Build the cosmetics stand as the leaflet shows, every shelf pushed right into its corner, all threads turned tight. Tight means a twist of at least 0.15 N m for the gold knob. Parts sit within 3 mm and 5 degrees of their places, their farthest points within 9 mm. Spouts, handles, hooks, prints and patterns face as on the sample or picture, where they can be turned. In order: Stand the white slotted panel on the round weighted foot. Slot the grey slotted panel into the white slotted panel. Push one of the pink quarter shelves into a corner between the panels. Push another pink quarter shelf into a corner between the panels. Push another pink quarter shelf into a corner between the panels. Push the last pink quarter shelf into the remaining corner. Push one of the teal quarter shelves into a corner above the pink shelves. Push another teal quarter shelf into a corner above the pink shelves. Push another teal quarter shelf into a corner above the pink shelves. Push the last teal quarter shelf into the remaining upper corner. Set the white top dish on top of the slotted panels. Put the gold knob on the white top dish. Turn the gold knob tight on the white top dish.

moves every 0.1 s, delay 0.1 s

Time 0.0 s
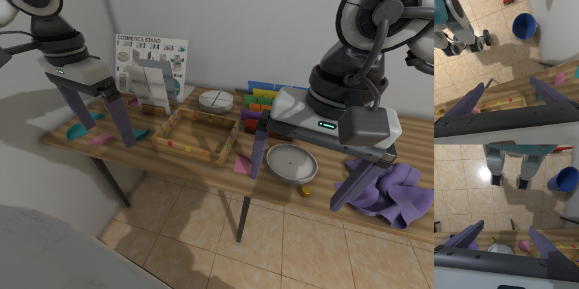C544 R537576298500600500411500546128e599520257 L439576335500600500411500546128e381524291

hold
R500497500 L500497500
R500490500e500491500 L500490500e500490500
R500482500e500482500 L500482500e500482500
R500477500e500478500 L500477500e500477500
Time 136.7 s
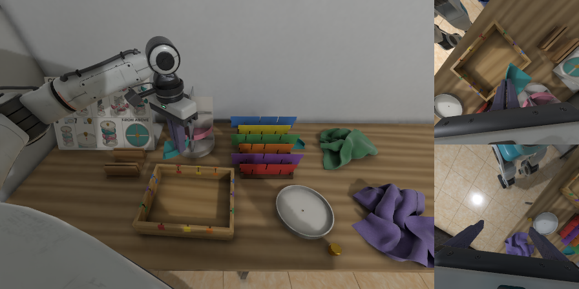C544 R594566250500600500455500589128e630527190 L478602352500600500423500564004e409554320

L542489527501505499500e543485519
L538491533501505499500
L529498539501505500500
L519504544501505500500
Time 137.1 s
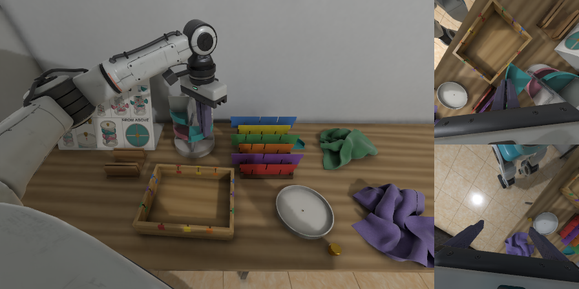C544 R594566250500600500455500589128e630527190 L496598365500600499429501570004e430550329

L508509542501504499500
L499510537502503499500
L495509526502502500500
L495506516
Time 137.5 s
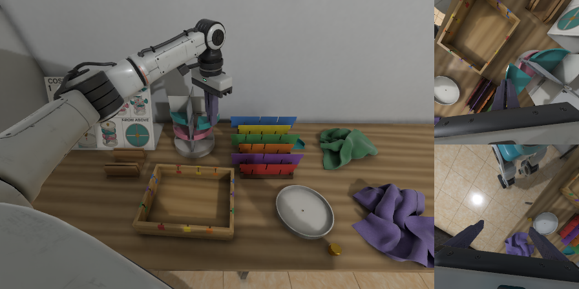C544 R594566250500600500455500589128e630527190 L499601381500600499433501574004e444548331

L497503508
hold
hold
L499501500
hold
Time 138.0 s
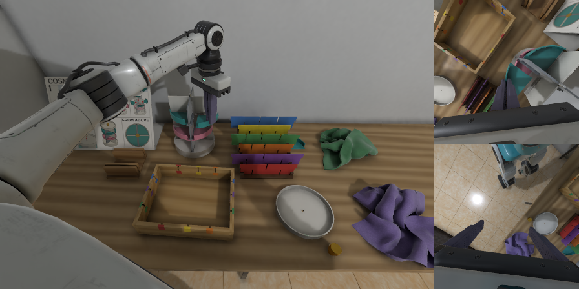C544 R595566250500600500455500589128e630527190 L498602384500600500433500574004e446547331

hold
hold
L494500506
L489501511
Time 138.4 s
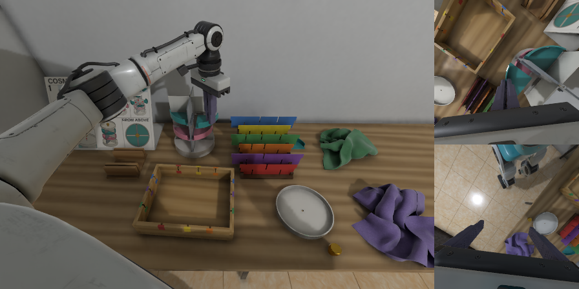C544 R594566250500600500455500589128e630527190 L498602384500600500433500574004e446548331

L491501510
L494502506
L497503503500500500500
L498505502499500499500
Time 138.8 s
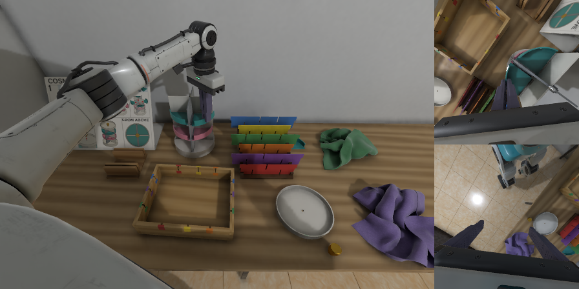C544 R594566250500600500455500589128e630527190 L494603388500600500433500574004e446547331

hold
L498504502
L496504503499500500500
L495504505
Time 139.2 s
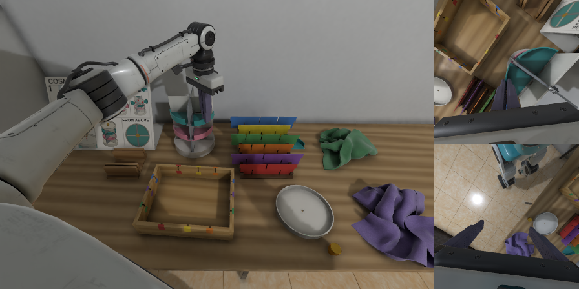C544 R594566250500600500455500589128e630527190 L494603389501600499433501574004e446547332

L494505505
L493505505499500500500
L491505505
L489506506
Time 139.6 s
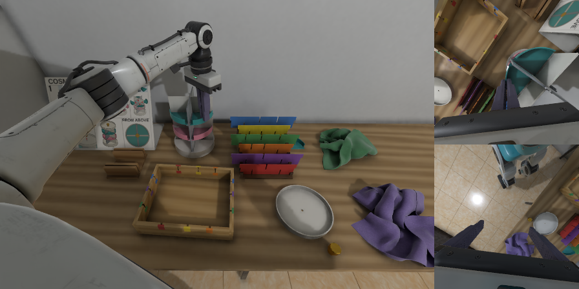C544 R594566250500600500455500589128e629527191 L492603390502600498434503575004e446547332

hold
hold
L497507502
L500506499501499502500
